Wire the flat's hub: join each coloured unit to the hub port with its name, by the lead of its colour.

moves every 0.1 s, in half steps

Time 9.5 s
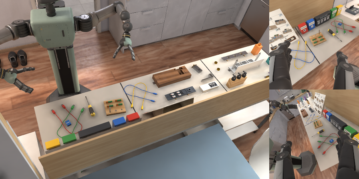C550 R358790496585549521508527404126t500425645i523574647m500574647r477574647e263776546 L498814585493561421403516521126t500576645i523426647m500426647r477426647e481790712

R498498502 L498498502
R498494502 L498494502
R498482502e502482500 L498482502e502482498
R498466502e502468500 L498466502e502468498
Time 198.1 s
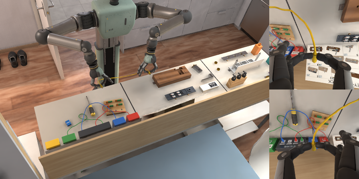C550 R461831526530592475582489557007t500485629i523577645m500510631r477577645e368756561 L546830563499591459597510521007t500515629i523424645m500490631r477423645e605750633

hold
B500498500
B500493500
B500485500
B500476499
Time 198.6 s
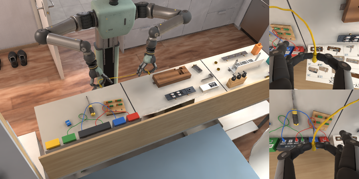C550 R459831525529592475582489557007t500485629i523577645m500510631r477577646e365756560 L544830562499591459597510521007t500515629i523424645m500490631r477423645e603750632

B500469499
B500462499
B500455499
B500450499
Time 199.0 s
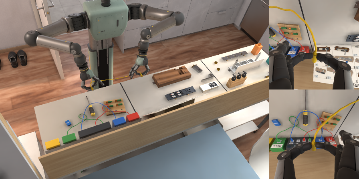C550 R443831518529592475582489556007t500485629i523577645m500510631r477577646e350756554 L528830555499591459597510521007t500515629i523424645m500490631r477423645e587750624

B500446499
B500441499
B499438499
B499435499
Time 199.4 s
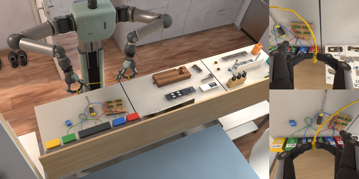C550 R419831508529592475582489556007t500485629i523577645m500510631r477577646e326756544 L505830544499591459597510520007t500515629i523424645m500490631r477423645e564750614

B500434499
B500434499
B500435499
B500437499
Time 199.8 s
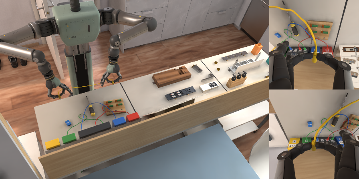C550 R391831497530592475582489556007t500485629i523577645m500510631r477577646e299756533 L477830532499591459597510520007t500515629i523424645m500490631r477423645e537750602

B500439499
B500443499
B500448499
B500451498
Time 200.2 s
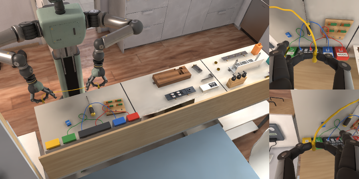C550 R369831488530592475582489556007t500485629i523577645m500510631r477577646e275756523 L455830523499591459598510520007t500515629i523424645m500490631r477423645e513750592

B499458499
B500464499
B500473500
L507498505 B500479500
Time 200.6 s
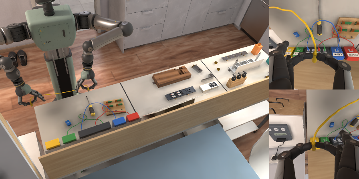C550 R351831480530592475583489555007t500485629i523577645m500510631r477577646e260756517 L437830515499591459598510519007t500515629i523424645m500490631r477423645e499750585

B500487500
hold
hold
hold
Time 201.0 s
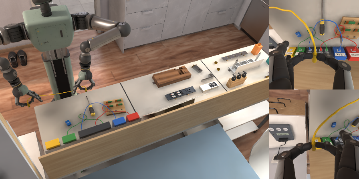C550 R349831479529592475583489555007t500485629i523577645m500510631r477577646e257756515 L435830514499591459598510519007t500515629i523424645m500490631r477423645e496750584

hold
hold
hold
R505492495 L499492494497498508500
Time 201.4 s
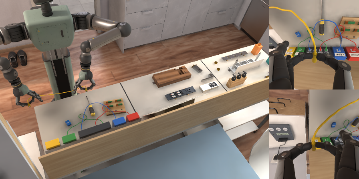C550 R349831479529592474583489555007t500485629i523577645m500510631r477577646e257756516 L435830514499591459598510519007t500515629i523424645m500490631r477423645e496750584

R519488490500502500500 L504490481496496519500
R541506475502504502500 L507510461494496529500
R559532456502506502500 L506534439492496535500
R568554445502506502500 L511556424493494537500t500490493i500499500m500516490r500499500
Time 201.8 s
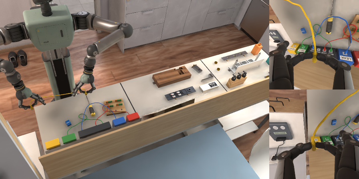C550 R354832475528593475584489553007t500485629i523577645m500510631r477577646e266756509 L435831508486589456594526521007t500515629i523424645m500490631r477423645e500758589

R565564443502506502500t500512492m500483490 L510568422494494535500t500488492m500519487
R562570446502504500500t500514490m500480487e581520458 L509576426494496531500t500486490m500522484e499564488
R556572451502504500500t500516488m500477484 L505576431494496529500t500484488m500525481
R550574451500504500500t500517486m500474481 L508578435493496527500t500482487m500527478
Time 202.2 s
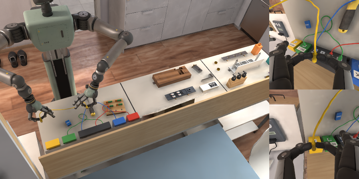C550 R370849460526594476586489549007t500486629i523577645m500510631r477577646e284760500 L437848488464580452582551524007t500515629i523422645m500490631r477422645e500772587

R550580451500504500500t500519485m500472478 L508582435495496525500t500480485m500529475
R548582450t500521483m500470475 L512586436497498521500
R542584450500502500500 L513586440496498519500
R531576458e565540492 L512576450498498512500t500481485
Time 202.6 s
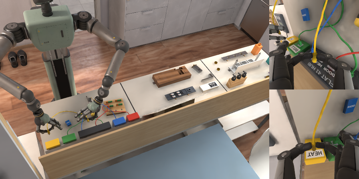C550 R380865450525594476587489548007t500486629i523577645m500510631r477577646e300770495 L439864475453573450573564524007t500514629i523422645m500490631r477422645e493786579

R522560467 L508564465e459538459
R512536480 L503540479498500502500e470520471
R503520494 L503520492t500481487m500529476r500501500
R500508498t500519484m500471477 L500512498498500500500t500479485m500532473
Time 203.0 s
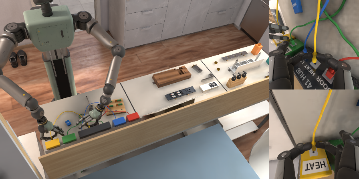C550 R384877444525594476587489547007t500486629i523577645m500511631r477577646e308775494 L441875468451570449570567524006t500514629i523422645m500490631r477423645e488791574

Rt500516488i500497501m500475483r500498501
Rt500513490i500495502m500480487r500496501 Lr500499500
Rt500510492i500497502m500484491r500497501
R500498500i500500501r500499500
